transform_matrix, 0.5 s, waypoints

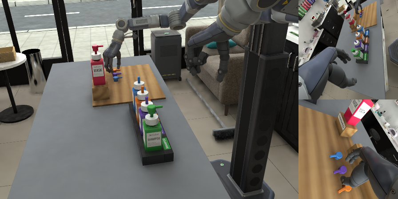R 502 -417 57, 0 0 -100, 74 67 0, 48, tips 15 15 124, 24 78 125, 6 79 125, -10 40 66, -21 39 59. L 382 445 353, 0 0 -100, -49 87 0, 54, tips 16 -12 125, 24 -82 126, 6 -81 125, -10 -40 66, -22 -39 60. Base. Camera 683 1043 627, -22 -86 -46, -96 26 -3
right matrix: -0.669 0.743 0.001 0.502 0.743 0.669 0.002 -0.417 0.001 0.002 -1.000 0.057; gripper: 0.048; thumb: 0.015 0.015 0.124; index: 0.024 0.078 0.125; middle: 0.006 0.079 0.125; ring: -0.010 0.040 0.066; little: -0.021 0.039 0.059
left matrix: -0.873 -0.488 0.002 0.382 -0.488 0.873 0.000 0.445 -0.002 -0.001 -1.000 0.353; gripper: 0.054; thumb: 0.016 -0.012 0.125; index: 0.024 -0.082 0.126; middle: 0.006 -0.081 0.125; ring: -0.010 -0.040 0.066; little: -0.022 -0.039 0.060
base: 0.000 0.000 0.000

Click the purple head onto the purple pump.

right matrix: -0.669 0.743 0.001 0.504 0.743 0.669 0.002 -0.415 0.001 0.002 -1.000 0.033; gripper: 0.022; thumb: 0.015 0.028 0.124; index: 0.024 0.064 0.126; middle: 0.006 0.065 0.125; little: -0.021 0.039 0.060
left matrix: -0.873 -0.488 0.002 0.382 -0.488 0.873 -0.001 0.445 -0.001 -0.002 -1.000 0.353; thumb: 0.015 -0.012 0.125; middle: 0.005 -0.081 0.125; little: -0.021 -0.039 0.060
